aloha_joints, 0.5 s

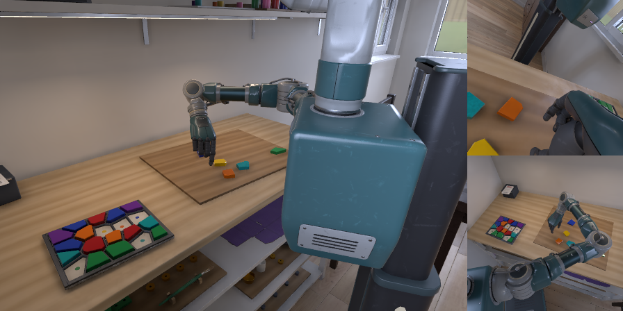R joints 68 76 -68 88 120 -104 -109, 401 -372 71, -1 1 -100, -57 82 1, 30, tips 15 16 125, 15 78 126, 6 43 74, -10 40 66, -22 39 60. Torso joints 601. Base. Camera 87 480 503, 23 -88 -42, -96 -27 2
[1.179, 1.326, -1.191, 1.543, 2.089, -1.816, -1.901, 0.31, 0.015, 0.016, 0.125, 0.015, 0.078, 0.126, 0.006, 0.043, 0.074, -0.010, 0.040, 0.066, -0.022, 0.039, 0.060, 0.601, 0.000, 0.000, 0.000]

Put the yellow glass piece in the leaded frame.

[1.115, 1.412, -1.182, 1.365, 2.082, -1.829, -2.043, 0.31, 0.015, 0.015, 0.125, 0.015, 0.078, 0.126, 0.006, 0.044, 0.074, -0.010, 0.040, 0.066, -0.021, 0.039, 0.059, 0.601, 0.000, 0.000, 0.000]
